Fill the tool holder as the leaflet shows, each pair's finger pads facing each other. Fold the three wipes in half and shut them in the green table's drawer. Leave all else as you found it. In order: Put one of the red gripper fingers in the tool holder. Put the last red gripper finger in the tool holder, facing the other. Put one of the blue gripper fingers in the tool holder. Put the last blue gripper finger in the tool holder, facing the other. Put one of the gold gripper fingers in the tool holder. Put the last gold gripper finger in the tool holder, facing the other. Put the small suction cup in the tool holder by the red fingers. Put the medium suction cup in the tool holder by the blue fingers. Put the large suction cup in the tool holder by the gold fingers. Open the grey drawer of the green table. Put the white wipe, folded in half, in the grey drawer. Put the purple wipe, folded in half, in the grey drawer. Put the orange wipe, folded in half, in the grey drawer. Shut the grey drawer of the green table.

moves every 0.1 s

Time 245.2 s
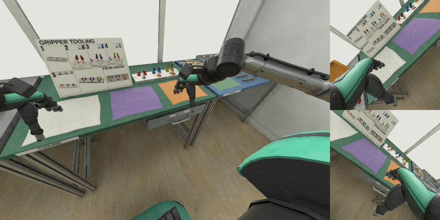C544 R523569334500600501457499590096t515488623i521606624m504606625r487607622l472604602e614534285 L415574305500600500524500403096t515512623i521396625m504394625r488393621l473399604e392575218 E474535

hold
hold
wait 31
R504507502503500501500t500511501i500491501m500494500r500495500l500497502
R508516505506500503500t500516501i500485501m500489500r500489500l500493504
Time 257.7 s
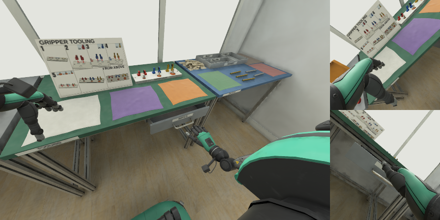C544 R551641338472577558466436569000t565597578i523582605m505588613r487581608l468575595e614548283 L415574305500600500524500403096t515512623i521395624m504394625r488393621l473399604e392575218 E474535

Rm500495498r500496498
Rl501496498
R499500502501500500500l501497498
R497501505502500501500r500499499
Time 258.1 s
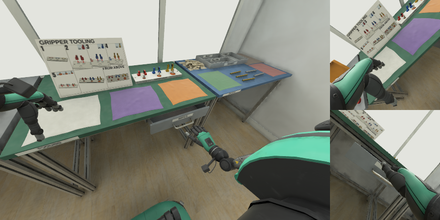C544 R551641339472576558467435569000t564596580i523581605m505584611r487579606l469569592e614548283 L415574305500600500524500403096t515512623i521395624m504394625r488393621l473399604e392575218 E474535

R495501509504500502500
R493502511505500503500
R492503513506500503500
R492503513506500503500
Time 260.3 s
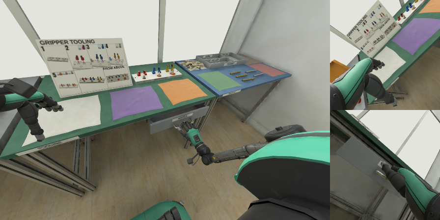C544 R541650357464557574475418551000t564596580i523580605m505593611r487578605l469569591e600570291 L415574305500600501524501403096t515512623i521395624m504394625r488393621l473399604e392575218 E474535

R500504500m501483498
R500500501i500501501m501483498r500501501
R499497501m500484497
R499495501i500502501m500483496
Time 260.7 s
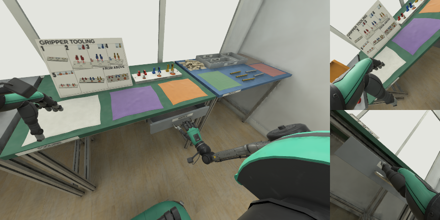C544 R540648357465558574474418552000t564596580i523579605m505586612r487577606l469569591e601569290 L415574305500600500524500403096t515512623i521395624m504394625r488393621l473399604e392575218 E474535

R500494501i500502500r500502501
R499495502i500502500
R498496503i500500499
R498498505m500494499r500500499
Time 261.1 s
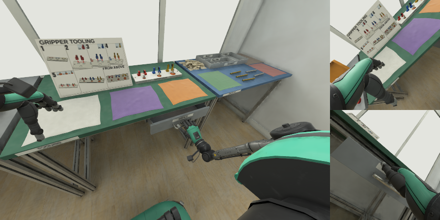C544 R540646358465559573474419553000t564596580i523581605m505576609r487579606l469569591e602567290 L415574305500600500524500403096t515512623i521395624m504394625r488393621l473399604e392575218 E474535

R497501506m500497499
R497505505m500499500
R499508502m500502500
R500510500m499503501
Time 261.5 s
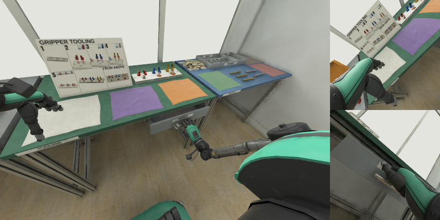C544 R539648360464559573474419553000t564596580i523580605m505574609r487579606l469569591e601568291 L415574305500600500524500403096t515512623i521395624m504394625r488393621l473399604e392575218 E474535

R501510499m499503501e493506503
R500510499m499503501
R500510500m500504501r500499500
Rm500505501r500498500l499500501
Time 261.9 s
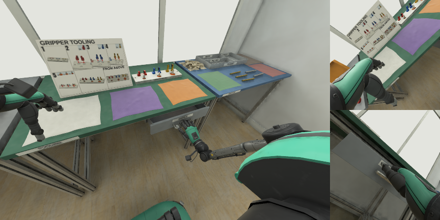C544 R539650361465558574474418552000t564596580i523582605m504580610r487581606l469569590e599571292 L415574305500600501524501403096t515512623i521395624m504394625r488393621l473399604e392575219 E474535

R499507500i501498500m500506501r500496500l499500502
Ri501497500m500504500
Ri501496500m501501500r501495499
Ri500496500m501494498l500498502
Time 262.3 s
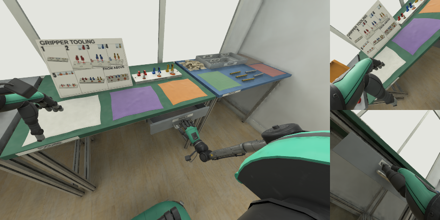C544 R539650361466558574474418552000t564596580i524583605m505584611r487581606l468569590e598571292 L415574305500600501524501403096t515512623i521395624m504394625r488393621l473399604e392575218 E474535

Ri499497500m500485492r500497499l500499501
Rm500486492
Ri499493495m500496497r500492495l501496497
Rt499501500i500492494m500495497r501492495
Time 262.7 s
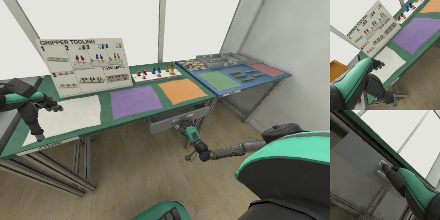C544 R539650361466558574474419552000t564596580i523580604m505577607r487579604l468566587e599571292 L415574305500600500524500403096t515512623i521395624m504394625r488393621l473399604e392575218 E474535

Rt497501500i500492495m500494497r501492495l501496498
Rt496502499i500492496m500493496r501492496l501496498
Ri500492496m500492495r500492496l501496498
Rt496502499i500492496m500492495r500492496l501496498
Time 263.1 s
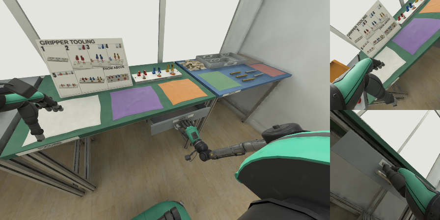C544 R539650361466558574474419552000t560598579i523575600m505570603r487574601l469562581e599570292 L415574305500600500524501403096t515512623i521395624m504394625r488393621l473399604e392575218 E474535

Rt495502499i499492496m500493495r500493496l500497498
Rl500497499
Rt497501499m500495496l500498499
Rt498501500i500495497r500496498l500498499
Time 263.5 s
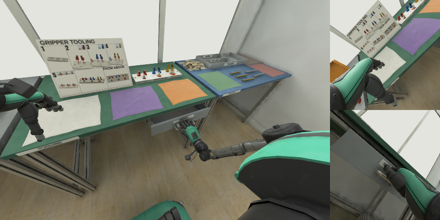C544 R539650361466559574473419552000t556600578i522570598m505566601r487570599l469560577e599570292 L415574305500600501524501403096t515512623i521395624m504394625r488393621l473399604e392575218 E474535

Rm500496497r500496498l500498499
R501507497m500496497l500498499
R502507495i500496498r500497498l500499499
R503506493m500497497l500499499
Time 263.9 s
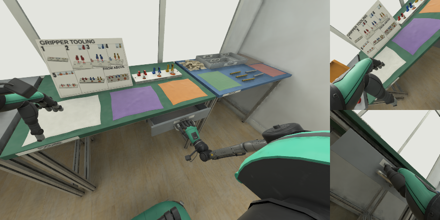C544 R539650361466559574473419552000t555600578i522568597m505563599r487568598l469560575e599570292 L415574305500600500524500403096t515512623i521395624m504394625r488393621l473399604e392575218 E474535

R504506491i500497498m500497497r500497498l500499499
R504506490i500497498l500498499
R505505489
R505505489m500498498l501498499
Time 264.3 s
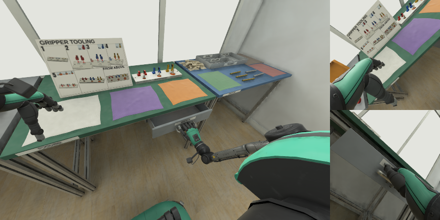C544 R541650357466559573473419552000t555600578i523566596m505561597r487566597l469560572e600570291 L415574305500600500524500403096t515512623i521395624m504394625r488393621l473399604e392575218 E474535

R505505489r501498499
R505505489m500498498
R504505489i500498499l500499499
R504505490
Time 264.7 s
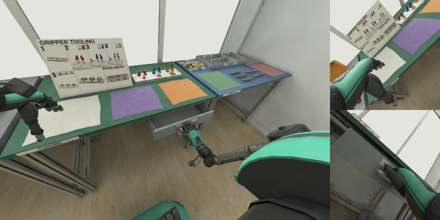C544 R542651354466559573473419552000t555600578i523565596m505559596r488565597l469561571e601569290 L415574305500600500524500403096t515512623i521395624m504394625r488393621l473399604e392575218 E474535

R503504491m500499499
R502504493m500499499r500499499l500498499
R501504496i500499499
Rm500499499
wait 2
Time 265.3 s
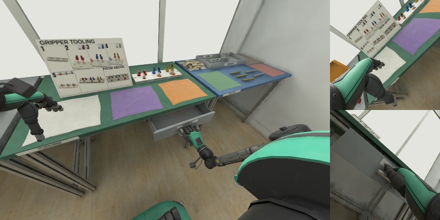C544 R543651352466559573473419552000t555600578i523564596m505558595r488564596l469561569e602569289 L415574305500600500524500403096t515512623i521395624m504394625r488393621l473399604e392575218 E474535

R502504495m500499499
R503504492
R505503489
R506503486
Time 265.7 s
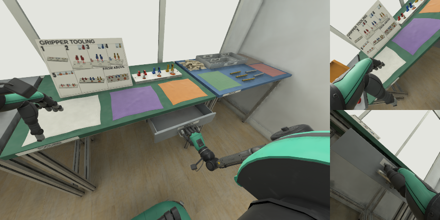C544 R544651349466559573473419552000t555600578i523564596m505557595r488564596l469561569e603568289 L415574305500600500524500403096t515512623i521395624m504394625r488393621l473399604e392575218 E474535

R507503485
R507503484
R507503485
R507503485
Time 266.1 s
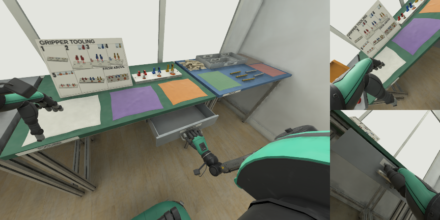C544 R547651344466559573473419552000t555600578i523564596m505557595r488564596l469561569e605567287 L415574305500600500524500403096t515512623i521395624m504394625r488393621l473399604e392575218 E474535

R507503485
R507503484t501499500
R508503484
R508503484
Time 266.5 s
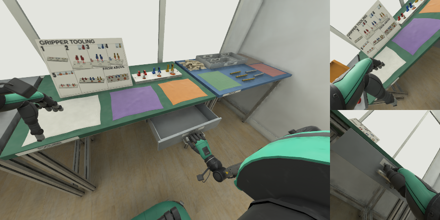C544 R550651338466559573473419552000t555600578i523564596m505557595r488564596l469561569e606566286 L415574305500600500524500403096t515512623i521395624m504394625r488393621l473399604e392575218 E474535

R507503485
R507503485
R507503485
R507503485
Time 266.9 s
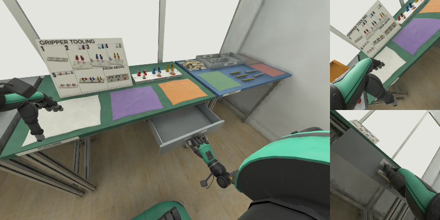C544 R553651332466559573473419552000t556599578i523564596m505557595r488564596l469561569e608566284 L415574305500600500524500403096t515512623i521395624m504394625r488393621l473399604e392575218 E474535

R507503485
R507503485
R506503488
R505503491
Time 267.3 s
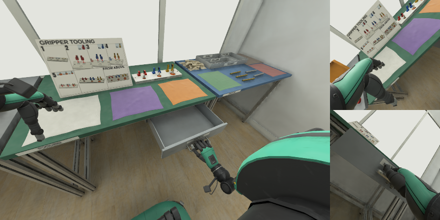C544 R555651327466559573473419552000t556599578i523564596m505557595r488564596l469561569e609565283 L415574305500600500524500403096t515512623i521395624m504394625r488393621l473399604e392575218 E474535

R503503494
hold
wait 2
R501503498
R502503496
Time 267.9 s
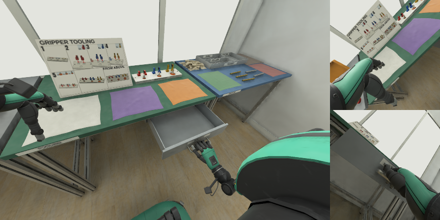C544 R556651326466559573472419552000t556599578i523564596m505557595r488564596l469561569e609565283 L415574305500600500524500403096t515512623i521395624m504394625r488393621l473399604e392575218 E474535

R503503494
R504503492
R504502492
R504502492e498503502
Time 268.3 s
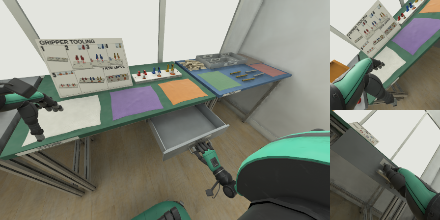C544 R557651324466559573472419553000t556599578i523564596m505557595r488564596l469561569e609565282 L415574305500600500524500403096t515512623i521395624m504394625r488393621l473399604e392575218 E474535

R504503492
R504503493
R504502493
R503502495
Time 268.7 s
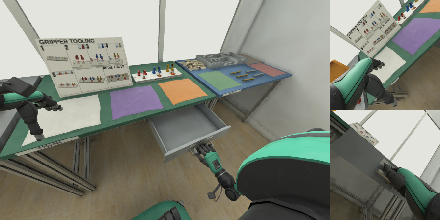C544 R558651321466559573472420553000t556599578i523564596m505557595r488564596l469561569e609565283 L415573305500600500524500403096t515512623i521395624m504394625r488393621l473399604e392575218 E474535

R502502497
hold
hold
R502503498
R502502496
